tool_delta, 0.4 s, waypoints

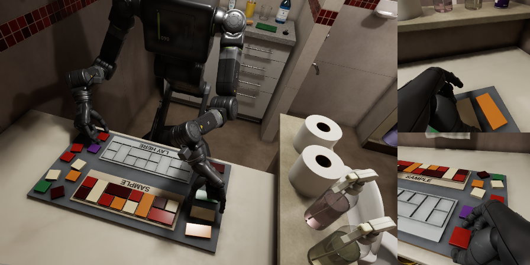R -297 689 607, 56 82 -15, -26 1 -97, 26, tips 15 18 124, 15 75 125, 6 44 75, -10 40 66, -21 39 60. L 95 646 320, -11 82 -56, -98 0 19, 56, tips 15 2 125, 15 -95 126, 6 -44 74, -10 -40 66, -21 -39 59. Base. Camera 1515, 8 72 69, 99 -11 0

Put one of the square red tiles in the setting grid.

R500500501500500500479t500508499i501490499m500500498r500500498l500500498 L500500500500500500499t500500500i500500500m500500500r500500500l500500500 B500500500
